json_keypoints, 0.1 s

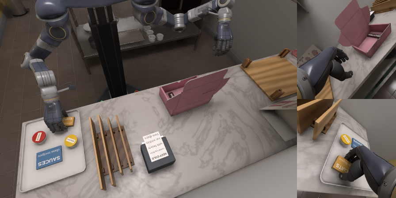R 414 -318 839, 2 -1 -100, 98 -19 2, 45, tips 15 8 124, 21 67 126, 4 68 125, -12 67 122, -28 90 109. L 328 540 1007, 16 -6 -99, -93 34 -17, 42, tips 15 -18 124, 21 -75 126, 4 -76 125, -13 -76 122, -27 -78 109. Base. Camera 858 -52 1567, -52 20 -83, 33 94 3
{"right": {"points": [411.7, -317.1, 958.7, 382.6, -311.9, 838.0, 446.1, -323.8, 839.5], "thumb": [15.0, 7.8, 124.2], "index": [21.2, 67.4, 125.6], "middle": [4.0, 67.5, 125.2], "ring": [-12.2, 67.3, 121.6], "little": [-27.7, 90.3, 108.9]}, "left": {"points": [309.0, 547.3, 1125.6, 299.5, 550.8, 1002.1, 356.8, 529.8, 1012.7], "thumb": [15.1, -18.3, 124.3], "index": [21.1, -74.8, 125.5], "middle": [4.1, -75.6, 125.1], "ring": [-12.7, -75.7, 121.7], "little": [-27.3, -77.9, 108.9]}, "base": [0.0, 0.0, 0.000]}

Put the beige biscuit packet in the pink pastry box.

{"right": {"points": [412.1, -316.4, 967.5, 390.7, -312.7, 846.8, 439.7, -322.0, 848.2], "thumb": [15.7, 28.3, 122.1], "index": [20.9, 57.7, 123.3], "middle": [4.1, 62.9, 124.0], "ring": [-12.4, 64.9, 121.0], "little": [-27.6, 90.4, 109.0]}, "left": {"points": [309.3, 547.0, 1125.7, 299.8, 550.5, 1002.1, 357.1, 529.6, 1012.7], "thumb": [15.3, -18.9, 123.8], "index": [21.1, -75.4, 124.8], "middle": [4.1, -74.9, 125.9], "ring": [-12.7, -76.3, 121.6], "little": [-27.4, -77.7, 109.0]}, "base": [-0.1, 0.2, 0.000]}
